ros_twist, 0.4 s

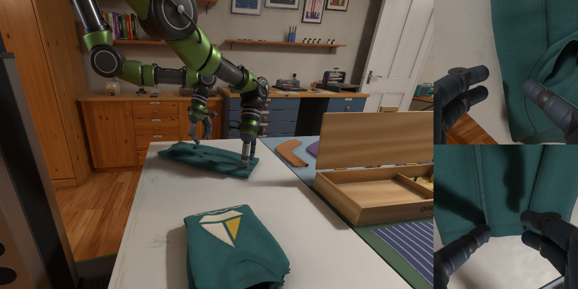R 594 -50 39, 9 11 -99, 57 81 15, 29, tips 0 -23 145, 12 23 146, -12 23 146. L 482 162 51, 15 10 -98, -79 -59 -18, 34, tips 0 26 145, 12 -25 146, -12 -25 147. Base. Camera 283 -655 362, 29 88 -37, 95 -30 3

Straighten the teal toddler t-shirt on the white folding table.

right_twist: {linear: {x: -0.015, y: -0.014, z: 0.030}, angular: {x: -0.08, y: 0.04, z: 0.53}}
right_gripper: {position: 0.024}
right_thumb: {thumb_x: 0.000, thumb_y: 0.004, thumb_z: 0.001}
right_index: {index_x: 0.000, index_y: 0.000, index_z: 0.000}
right_middle: {middle_x: 0.000, middle_y: -0.005, middle_z: 0.001}
left_twist: {linear: {x: -0.009, y: 0.010, z: 0.033}, angular: {x: -0.05, y: 0.02, z: 0.50}}
left_gripper: {position: 0.034}
left_thumb: {thumb_x: 0.000, thumb_y: 0.000, thumb_z: 0.000}
left_index: {index_x: 0.000, index_y: 0.000, index_z: 0.000}
left_middle: {middle_x: 0.000, middle_y: 0.000, middle_z: 0.000}
cmd_vel: {linear: {x: 0.000, y: 0.000}, angular: {z: 0.000}}
